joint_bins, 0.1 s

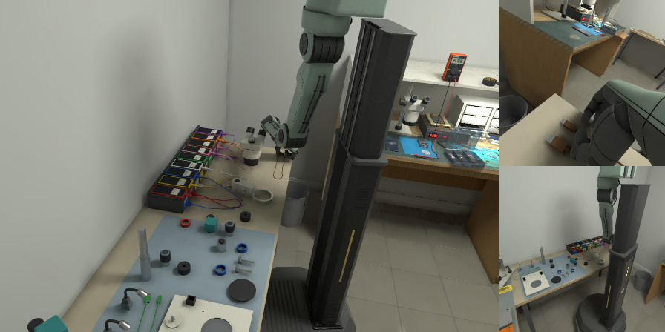R joints 82 14 65 -37 -75 115, 32 -534 771, 4 -28 -96, -100 5 -6, 5, tips 22 39 129, 24 74 130, 8 52 90, -13 48 80. Torso joints 765. Base. Camera 406 1177 1745, -9 -85 -52, -100 7 6

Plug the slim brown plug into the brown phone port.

128 129 123 127 131 130 13 128 128 128 128 128 128 128 128 128 128 128 128 128 128 128 128
